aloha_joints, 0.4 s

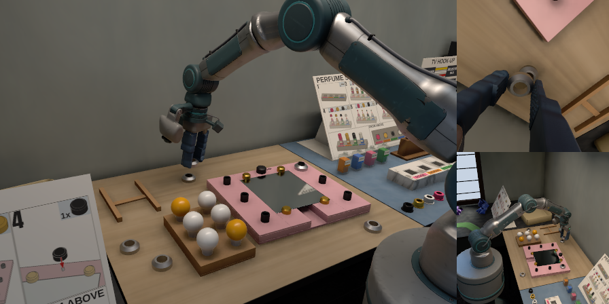R joints -18 56 66 9 53 -20, 705 254 60, 4 14 -99, -55 83 10, 40. Torso joints 114. Base. Camera -226 569 514, 83 -40 -39, -42 -91 4
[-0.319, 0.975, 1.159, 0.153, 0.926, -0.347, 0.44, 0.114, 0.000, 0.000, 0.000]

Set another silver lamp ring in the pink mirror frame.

[-0.290, 0.738, 1.570, 0.185, 0.783, -0.560, 0.01, 0.114, 0.000, 0.000, 0.000]
